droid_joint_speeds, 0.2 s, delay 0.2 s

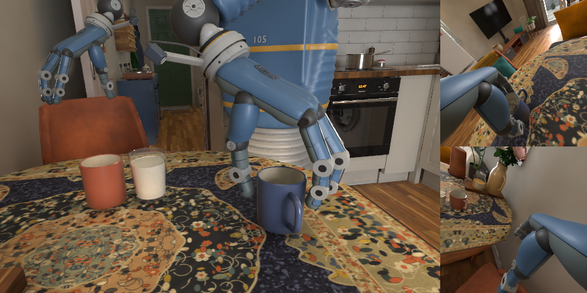R joints 141 12 -2 118 -1 18 -11, 681 -337 173, 5 0 -100, 100 0 5, 154, tips 26 -17 196, 37 167 198, 7 168 200, -22 168 194. L joints 101 15 42 65 96 88 -37, 769 370 66, -2 6 -100, 18 -98 -6, 86, tips 27 -18 198, 37 -130 200, 7 -131 199, -22 -132 194. Torso joints 261. Camera 1172 543 276, -77 -56 -30, -58 81 -3

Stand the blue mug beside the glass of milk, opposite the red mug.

[0.00, 0.00, 0.00, 0.00, 0.00, 0.00, 0.00, 0.00, 0.000, 0.000, 0.000, 0.000, 0.000, 0.000, 0.000, 0.000, 0.000, 0.000, 0.000, 0.000, 0.00, 0.00, 0.00, -0.01, 0.00, 0.00, 0.00, 0.55, 0.000, 0.016, 0.000, 0.000, 0.018, 0.000, 0.000, -0.007, -0.002, 0.000, 0.005, 0.000, 0.000]
